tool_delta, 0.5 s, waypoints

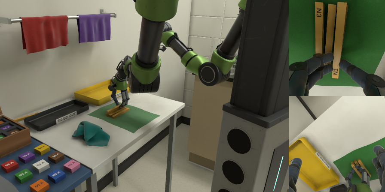R 26 347 1296, -15 98 10, 42 15 -90, 126, tips 0 -75 146, 12 74 147, -12 74 147. L -118 515 1171, 0 100 0, -82 0 58, 8, tips 0 12 145, 12 -13 146, -12 -13 146. Base. Camera 549, 1 37 93, 100 -2 0

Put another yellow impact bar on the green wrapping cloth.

R499500500t500500500i500500500m500500500 L500501503500500501492t500493498i500506498m500507498
